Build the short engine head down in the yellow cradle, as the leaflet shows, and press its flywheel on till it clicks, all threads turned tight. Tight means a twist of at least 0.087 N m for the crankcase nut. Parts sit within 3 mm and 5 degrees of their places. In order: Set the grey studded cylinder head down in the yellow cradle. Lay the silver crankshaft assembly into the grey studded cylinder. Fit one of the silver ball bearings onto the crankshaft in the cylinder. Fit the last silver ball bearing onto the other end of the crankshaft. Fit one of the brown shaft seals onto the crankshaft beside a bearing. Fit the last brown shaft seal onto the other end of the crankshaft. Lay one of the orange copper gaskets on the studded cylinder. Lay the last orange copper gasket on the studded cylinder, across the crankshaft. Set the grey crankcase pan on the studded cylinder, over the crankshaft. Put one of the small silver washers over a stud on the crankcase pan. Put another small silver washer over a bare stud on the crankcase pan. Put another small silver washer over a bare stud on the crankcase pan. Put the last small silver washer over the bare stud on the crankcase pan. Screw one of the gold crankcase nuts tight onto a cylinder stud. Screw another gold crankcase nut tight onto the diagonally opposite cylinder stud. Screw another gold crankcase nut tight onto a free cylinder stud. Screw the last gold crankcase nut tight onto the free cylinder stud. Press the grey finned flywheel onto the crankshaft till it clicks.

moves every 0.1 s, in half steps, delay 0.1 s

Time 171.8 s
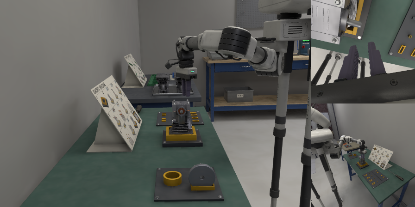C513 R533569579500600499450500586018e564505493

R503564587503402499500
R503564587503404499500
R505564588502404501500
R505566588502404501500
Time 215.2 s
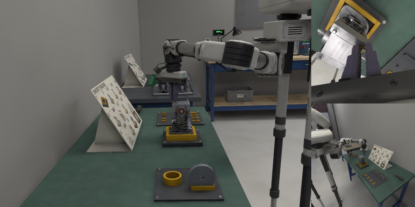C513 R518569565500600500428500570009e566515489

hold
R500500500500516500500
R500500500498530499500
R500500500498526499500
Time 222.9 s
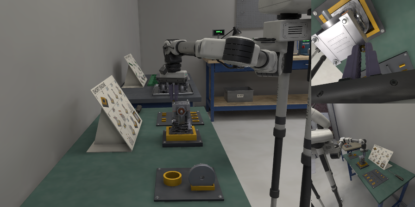C513 R518569565500600500407500536009e567513489

R500500500500532500500
R500500500500522500500
hold
hold
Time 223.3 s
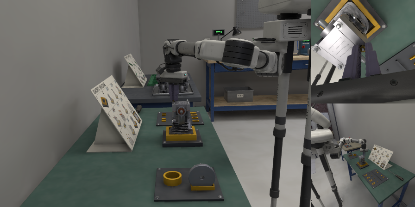C513 R518569565500600500416500554009e566514489

R500500500500512500500
R500500500500526500500
R500500500500532500500
R500500500498532499500
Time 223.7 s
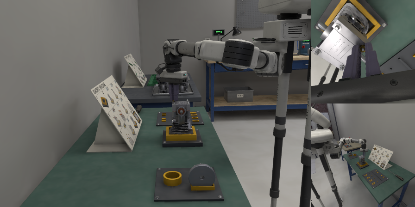C513 R518569565500600500421500561009e566515489

R500500500498534499500
R500500500500532500500
R500500500500520500500
R500500500500508500500
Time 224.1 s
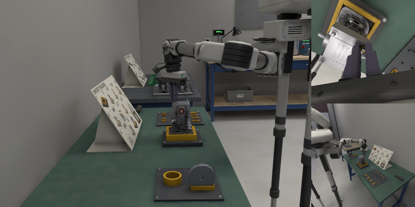C513 R518569565500600500438500579010e566516489

hold
hold
R500500500500514500500
R500500500500526500500
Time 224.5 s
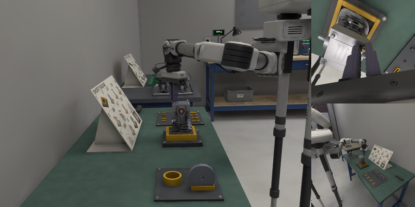C513 R518569565500600500439501580010e566516489

R500500500500534500500
R500500500500534500500
R500500500500534500500e496518499
R500500500500532500505
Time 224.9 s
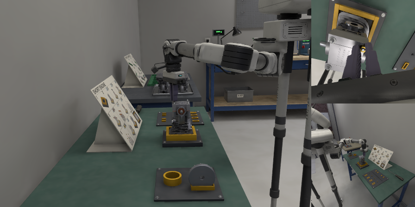C513 R518569565500600500457500590010e565518489

R500500500500522500500
hold
hold
hold
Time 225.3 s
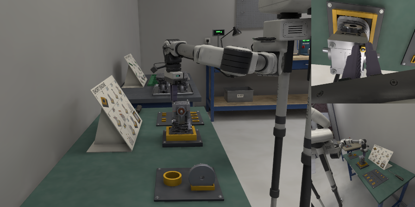C513 R518569565500600500471500596010e565520488

hold
R500500500500500500510
R500500500500500500507
hold
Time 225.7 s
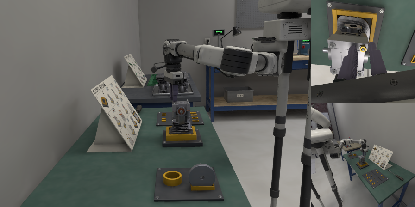C513 R518569565500600500471500596020e565520488

hold
R500494500
R500482500
R503470509500494500500
R507462525500482500500
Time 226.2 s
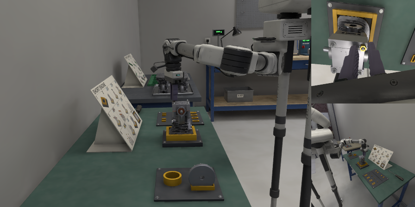C513 R518568565500600500471500596017e565519489

R514478551500464500500
R518514576500444500500
R524544592500434500503
R525556595500430500500
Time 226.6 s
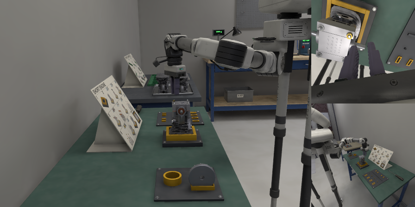C513 R521565574500600500449500586017e560514494

R525556595502430501500
R525556595502430501500
R525554595503430499500
R525554595503428499500
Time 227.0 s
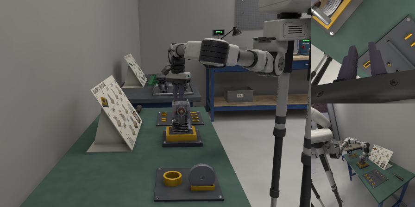C513 R526577596500600499412501547020e546514510

R525554595502428501500
R525556595502430501500
R525556595502430501500
R524554596503428499500
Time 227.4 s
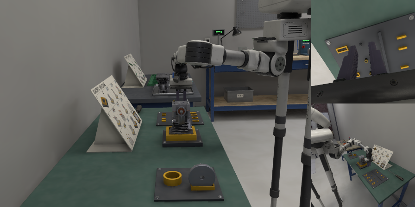C513 R531587612500600499400500505020e538515524

R522554588500434500500
R519558571500446500500
R513554548502464501500
R506542523502482501500
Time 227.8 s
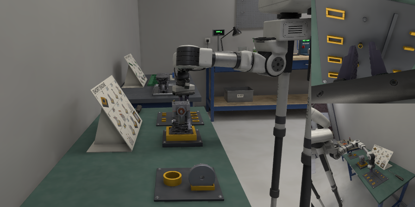C513 R535600631501600499409500458020e530522545

R503526507502494501500
hold
R500502500
hold
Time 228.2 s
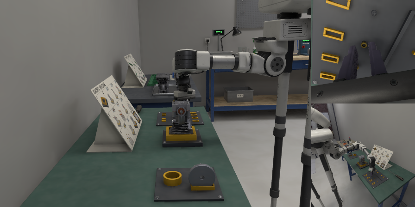C513 R536605633500600500411500454020e530524546

hold
R497510501500500500497
R497520501
R497526501
R498522499
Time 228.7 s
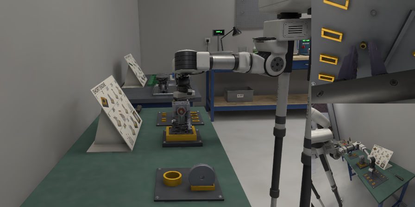C513 R536607633500600500411500454017e530525546

hold
R500504500
hold
R500500500500500500496
hold
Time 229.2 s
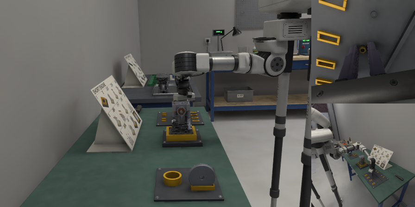C513 R535610633500600500411500454017e530527546

hold
R500500500500500500496
hold
R500500500500500500497
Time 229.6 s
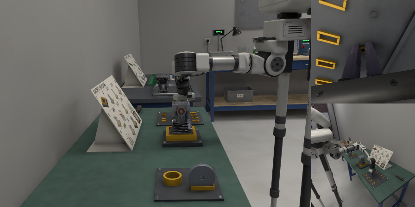C513 R535610633500600500411500454011e530526546

hold
hold
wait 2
R500488500
R499472497500496500500
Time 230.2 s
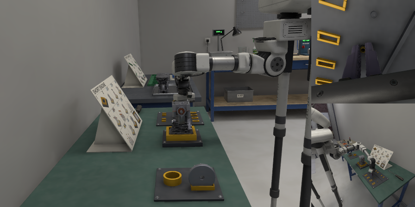C513 R535610633500600500411500454010e530526546

R499450480500478500500
R499438456500458500500
R497434430500434500500
R497436413501416498500
